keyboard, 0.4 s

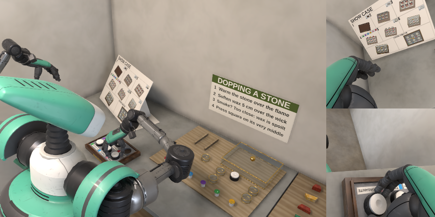R -206 887 1014, 1 100 0, -100 1 -9, 37, tips 16 20 124, 24 73 125, 6 73 125, -10 43 56, -22 42 51. L -511 607 1165, 0 100 0, -59 0 -81, 96, tips 15 12 123, 21 -106 124, 4 -106 125, -13 -107 122, -28 -104 102. Base. Camera 932, 1 53 85, 100 -1 0

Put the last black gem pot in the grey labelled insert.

R> r1 z6 thumb 0 -2 0 index 0 2 0 middle 0 2 0 ring 0 -1 4 little 0 0 4
